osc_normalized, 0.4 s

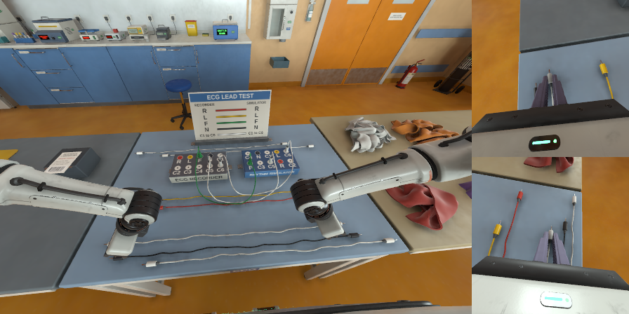R 329 -345 17, 2 -64 -77, -100 -2 0, 11. L 322 347 17, -1 64 -77, 100 1 0, 11. Base. Head -4 46. Camera 150 -6 535, 70 -5 -72, -7 -100 0

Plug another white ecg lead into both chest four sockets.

[0.110, 0.037, 0.141, 0.156, -0.110, 0.000, 0.99, 0.107, -0.011, 0.136, -0.161, -0.106, 0.012, 0.99, 0.000, 0.000, 0.000, 0.000, 0.000]
